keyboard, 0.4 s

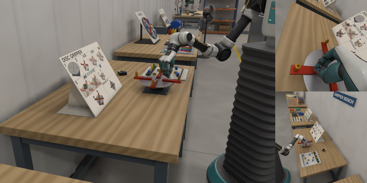R 176 412 1318, 2 99 -12, -67 -8 -74, 0, tips 16 42 123, 23 56 126, 6 49 123, -10 43 56, -22 42 51. Base. Camera 1327, 0 36 93, 100 -1 0

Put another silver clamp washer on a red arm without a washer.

> d1 f3
